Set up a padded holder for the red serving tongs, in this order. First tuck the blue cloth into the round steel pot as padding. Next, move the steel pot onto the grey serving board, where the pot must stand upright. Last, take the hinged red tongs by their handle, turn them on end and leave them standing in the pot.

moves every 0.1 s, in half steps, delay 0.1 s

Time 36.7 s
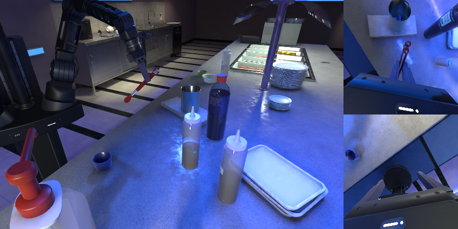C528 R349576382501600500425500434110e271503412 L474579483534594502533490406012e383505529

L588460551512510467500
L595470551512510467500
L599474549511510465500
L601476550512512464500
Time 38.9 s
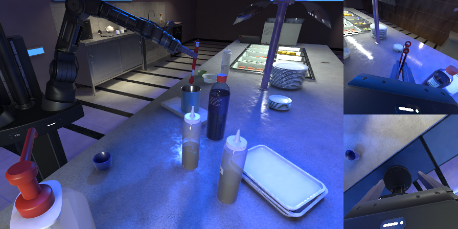C528 R349576382501600500425500434110e270503412 L533559513588546507507500400012e392504518

L500514500
L503530501
L507552501
L507570501499500503500
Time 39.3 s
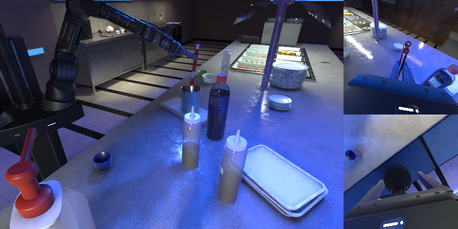C528 R349576382501600500425500434110e270503412 L534563513589546507507500400012e394504517

L507578501500500504500
L505580502500500504500
L506580503
L508580502499500503500
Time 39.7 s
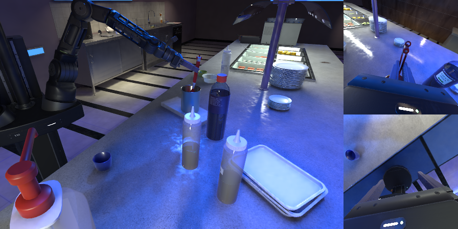C528 R349576382501600500425500434110e270503412 L536579513587549507508500400012e401507511

L510570502497500504500
L508552502499500503500e525518509
L505538504500500504500e517514511
L504528503
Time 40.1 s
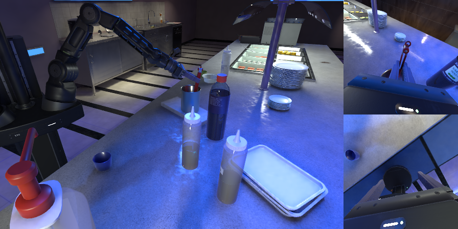C528 R349576382501600500425500434110e270503412 L538594513585552507508500400012e410513513

L504520500499502503500
L503516501
hold
L498508501
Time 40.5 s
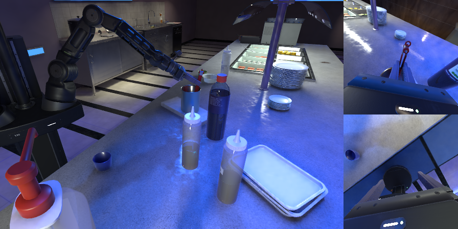C528 R349576382501600500425500434110e270503412 L539596513585553506507500400012e411514513

hold
L498508501501500502500
hold
hold
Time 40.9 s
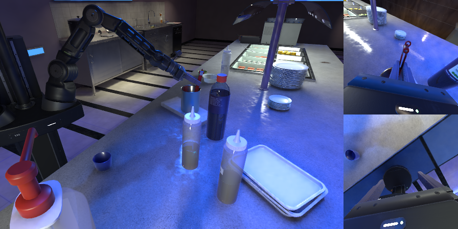C528 R349576382501600500425500434110e270503412 L539596513585553506507500400011e412514513

hold
L496508502500500500540
L496508502500500500540
L496508502501500502540
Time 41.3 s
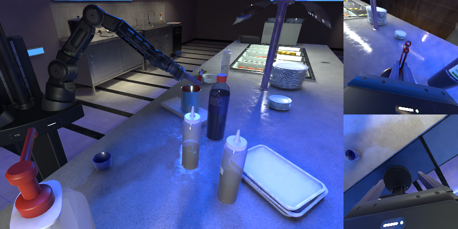C528 R349576382501600500425500434110e270503412 L539596513585552506507500400012e411514514

L498508501501500502540
L498504501500500500534
hold
hold
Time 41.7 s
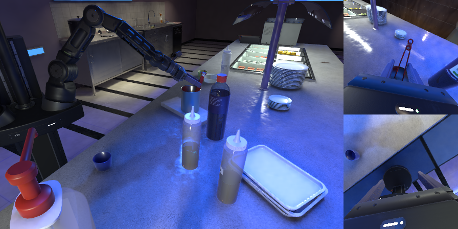C528 R349576382501600500425500434110e270503412 L539597513585553506507500400046e412514513

hold
hold
hold
L496500500
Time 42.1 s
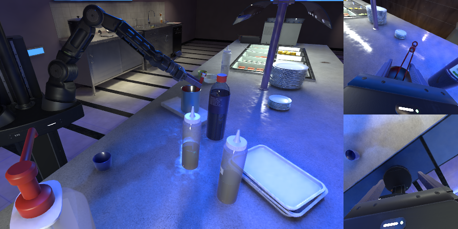C528 R349576382501600500425500434110e270503412 L539597513585553506507500400056e412514513

L488496499
L475486500e473484510
L459476499e457474514
L447466499
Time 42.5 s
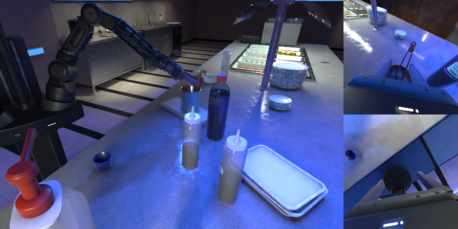C528 R349576382501600500425500434110e270503412 L534593513585553506507500400056e406511515

L439458496
L436454498
L437452497
L449460498
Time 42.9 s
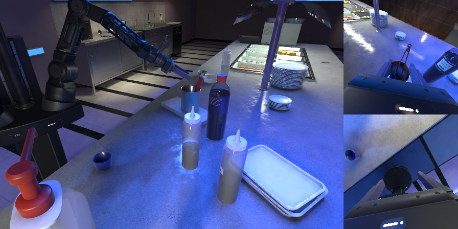C528 R349576382501600500425500434110e271503412 L522584512585553506507500400056e395505517

L465476498
L482490500
L492500502
hold
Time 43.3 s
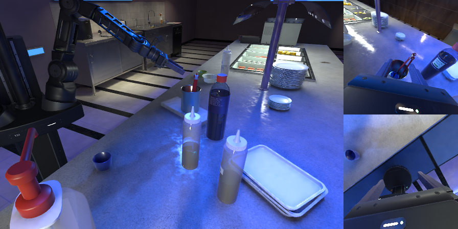C528 R349576382501600500425500434110e271503412 L516578512585553506507500400056e385502520

hold
hold
hold
hold
L501502502
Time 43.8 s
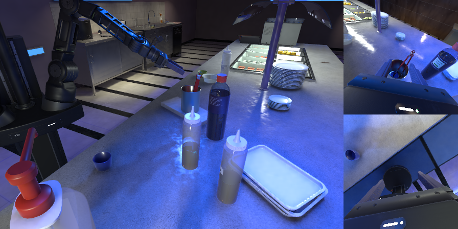C528 R349576382501600500425500434110e270503412 L516578512585553506507500400056e385502520

hold
L499504503
hold
hold
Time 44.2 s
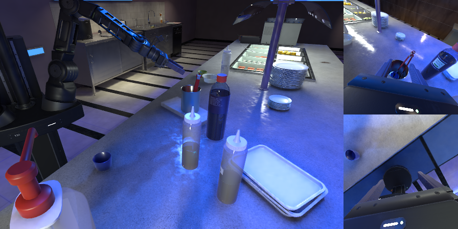C528 R349576382501600500425500434110e270503412 L516578512585553506507500400056e385502520

hold
hold
hold
hold
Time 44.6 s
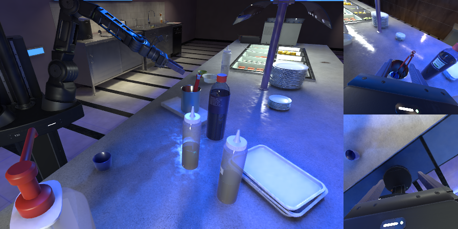C528 R349576382501600500425500434110e270503412 L516578512585553506507500400056e385502520

hold
hold
hold
hold
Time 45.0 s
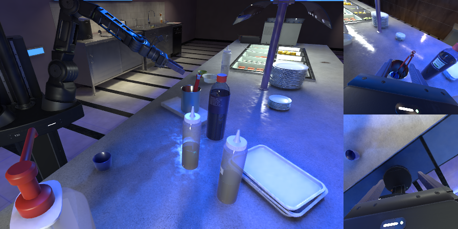C528 R349576382501600500425500434110e270503412 L516578512585553506507500400056e385502520

done
